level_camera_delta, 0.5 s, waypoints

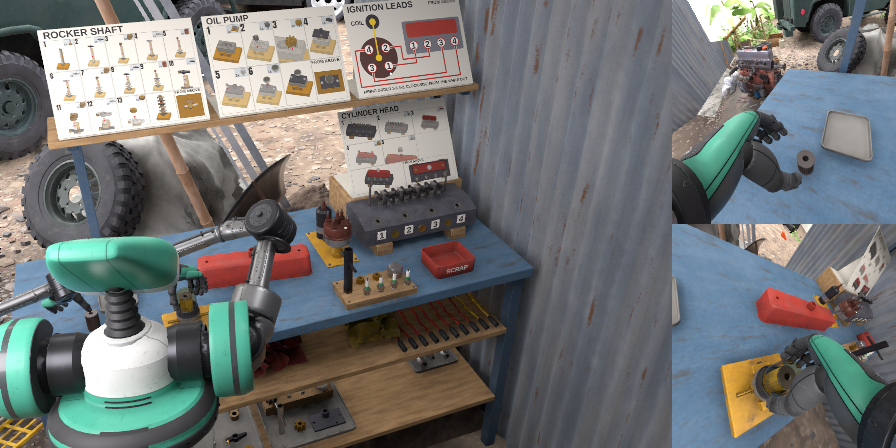R -418 1078 1421, 0 100 0, 40 0 91, 63, tips 15 8 124, 21 86 126, 4 86 125, -13 86 121, -28 87 109. L -705 1077 1393, 21 89 41, 89 0 -46, 63, tips 15 -8 125, 21 -86 126, 4 -85 125, -13 -86 122, -27 -87 110. Base. Camera 1186, 0 51 86, 100 0 0

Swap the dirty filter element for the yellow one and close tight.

R502500496499384501499t500500500i500500500m500500500r500501501l500500500 L500500500500500500501t500500500i500500500m500500500r500500500l499496499 B500500500
